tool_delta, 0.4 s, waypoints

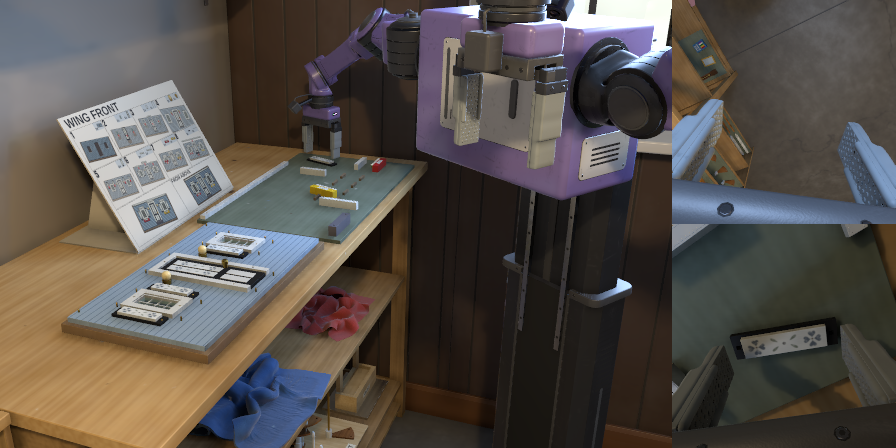R -43 555 1931, -1 100 0, -76 0 65, 88. L 169 204 731, 0 100 0, 55 0 -83, 94. Base. Camera 600, 0 37 93, 100 1 0

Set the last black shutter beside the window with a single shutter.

R499500517500499500500 L500500500 B500500500
